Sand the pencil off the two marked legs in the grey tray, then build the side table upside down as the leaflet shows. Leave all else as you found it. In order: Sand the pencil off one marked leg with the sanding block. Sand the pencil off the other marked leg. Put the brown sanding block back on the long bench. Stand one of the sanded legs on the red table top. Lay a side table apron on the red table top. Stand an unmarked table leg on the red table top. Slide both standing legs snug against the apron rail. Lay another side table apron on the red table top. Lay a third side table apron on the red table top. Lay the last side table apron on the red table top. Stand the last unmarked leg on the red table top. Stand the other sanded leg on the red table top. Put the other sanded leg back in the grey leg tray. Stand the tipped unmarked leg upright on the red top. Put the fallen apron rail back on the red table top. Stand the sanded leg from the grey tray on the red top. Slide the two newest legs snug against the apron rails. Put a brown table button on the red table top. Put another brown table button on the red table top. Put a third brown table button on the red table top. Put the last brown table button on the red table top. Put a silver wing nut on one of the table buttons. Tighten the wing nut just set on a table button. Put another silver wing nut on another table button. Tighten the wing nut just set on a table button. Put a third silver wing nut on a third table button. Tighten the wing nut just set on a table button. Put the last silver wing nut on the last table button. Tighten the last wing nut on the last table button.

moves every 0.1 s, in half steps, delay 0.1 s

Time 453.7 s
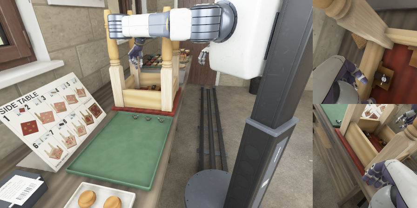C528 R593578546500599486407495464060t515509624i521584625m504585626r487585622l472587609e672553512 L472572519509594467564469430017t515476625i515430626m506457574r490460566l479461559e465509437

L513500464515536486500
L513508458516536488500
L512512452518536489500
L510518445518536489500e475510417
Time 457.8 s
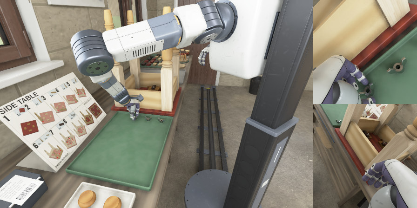C528 R593578546500599486407495464060t515509624i521584625m504585626r487585622l472587609e672553512 L469624449499600500465500406011t515472625i515435626m506457574r490460566l479461559e459521368

Lt500495500
Lt500499499
Lt500495498i501508498m500500499r500500499l500500499
Lt501491497i502513496m500500497r500500497l500500497
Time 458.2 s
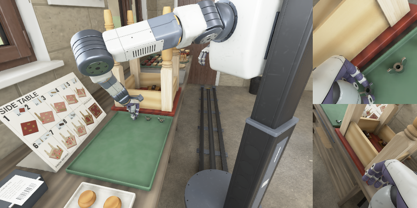C528 R593578545500599486407495464060t515509624i521584625m504585626r487585622l472587609e672553512 L469624449499600500466500406006t515468625i516438626m506456574r490460566l479461559e459521368

L500498500t501489497i502513496l501500497
L500478500t501489497m500500497r500500497
L500456500t501488497m500500497r500500497l501499497
L499446502500500500500m500500497
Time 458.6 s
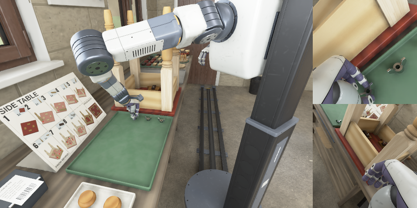C528 R593578546500599486407495464060t515509624i521584625m504585626r487585622l472587609e672553512 L469623449500600500466500406005t515468624i516441625m506456571r490460563l479461557e459520367

L502454501m500500497r500500497
L502472501m500500497r500500497l500500498
hold
Lm500500497r500499498l500499498
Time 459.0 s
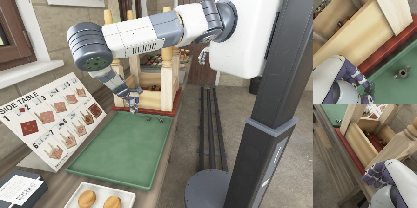C528 R593578545500599486407495464060t515509624i521584625m504585626r487585622l472587609e672553512 L469615449499600500466500406005t515468624i516441625m506456568r491460560l479460554e459516363

L500500500
Lm500500497r499499499l500499499
L500486500497500497500
L500462503495500493500m500499498r499499499l500499499
